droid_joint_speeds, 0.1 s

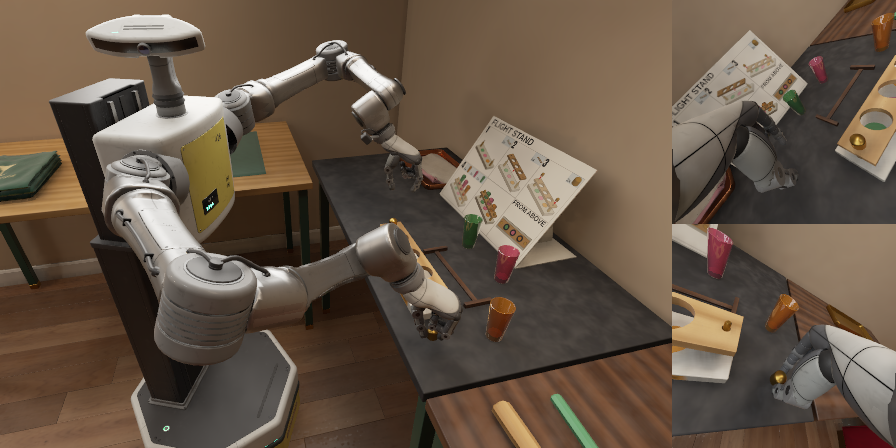R joints 78 66 -91 118 43 -61 88, 667 -226 45, 0 0 -100, 100 -2 0, 7, tips 16 34 134, 17 66 135, 7 47 70, -11 45 62. L joints 89 75 -80 117 -112 67 -112, 582 217 143, 0 0 -100, -100 0 0, 26, tips 14 -21 134, 17 -80 135, 7 -47 80, -11 -43 71. Torso joints 632. Base. Camera 573 -823 670, -15 83 -54, 98 17 0

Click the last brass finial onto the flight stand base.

[0.08, -0.04, 0.03, 0.02, 0.10, -0.08, -0.01, 1.00, 0.000, 0.000, 0.000, 0.000, 0.000, 0.000, 0.000, 0.000, 0.000, 0.000, 0.000, 0.000, 0.00, 0.00, 0.00, 0.00, 0.00, 0.00, 0.00, 0.75, 0.000, 0.000, 0.000, 0.000, 0.000, 0.000, 0.000, 0.000, 0.000, 0.000, 0.000, 0.000, 0.001, 0.000, 0.000, 0.00]
